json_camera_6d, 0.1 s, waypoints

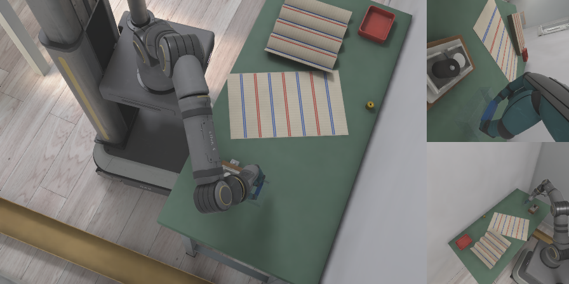R 110 113 1124, 41 49 77, 41 -85 32, 20, tips 13 16 104, 13 60 105, 5 37 55. Base. Camera 1150, 1 -35 -94
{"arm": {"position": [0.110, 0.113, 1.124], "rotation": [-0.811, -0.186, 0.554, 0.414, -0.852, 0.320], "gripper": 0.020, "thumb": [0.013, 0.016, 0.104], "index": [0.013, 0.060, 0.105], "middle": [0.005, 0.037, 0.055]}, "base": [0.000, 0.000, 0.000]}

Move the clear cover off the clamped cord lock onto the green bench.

{"arm": {"position": [0.109, 0.121, 1.144], "rotation": [-0.811, -0.186, 0.555, 0.415, -0.851, 0.322], "gripper": 0.005, "thumb": [0.014, 0.032, 0.101], "index": [0.015, 0.046, 0.101], "middle": [0.005, 0.037, 0.054]}, "base": [0.000, 0.000, 0.000]}
